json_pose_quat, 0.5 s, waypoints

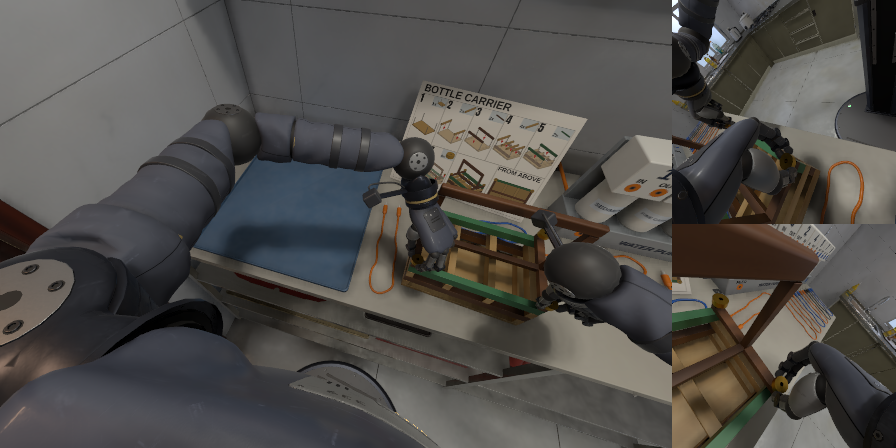R 439 -288 137, 0 0 -100, 44 -90 0, 18, tips 15 30 124, 24 63 126, 6 62 125, -10 43 55, -22 42 51. L 427 -24 139, 0 0 -100, 55 83 0, 18, tips 16 -30 124, 24 -62 125, 7 -63 125, -10 -42 56, -22 -42 51. Base. Head 25 55. Camera 116 30 643, 52 24 -82, 42 -91 0
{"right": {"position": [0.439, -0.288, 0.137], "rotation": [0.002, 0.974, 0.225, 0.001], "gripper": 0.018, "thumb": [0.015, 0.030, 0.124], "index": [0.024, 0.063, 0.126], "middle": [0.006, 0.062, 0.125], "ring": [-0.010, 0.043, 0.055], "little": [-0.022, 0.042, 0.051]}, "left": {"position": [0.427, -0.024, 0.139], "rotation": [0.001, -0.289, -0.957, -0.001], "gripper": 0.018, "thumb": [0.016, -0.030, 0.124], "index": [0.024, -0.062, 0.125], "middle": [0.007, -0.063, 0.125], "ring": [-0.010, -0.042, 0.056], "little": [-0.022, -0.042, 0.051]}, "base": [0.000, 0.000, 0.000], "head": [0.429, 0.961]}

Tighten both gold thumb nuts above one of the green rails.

{"right": {"position": [0.440, -0.288, 0.137], "rotation": [0.002, 0.920, 0.391, 0.002], "gripper": 0.027, "thumb": [0.015, 0.025, 0.124], "index": [0.024, 0.068, 0.126], "middle": [0.006, 0.067, 0.125], "little": [-0.021, 0.042, 0.051]}, "left": {"rotation": [0.002, -0.113, -0.994, -0.001], "gripper": 0.028, "thumb": [0.015, -0.024, 0.125], "index": [0.024, -0.068, 0.126], "middle": [0.007, -0.069, 0.125], "little": [-0.021, -0.040, 0.052]}, "head": [0.431, 0.959]}
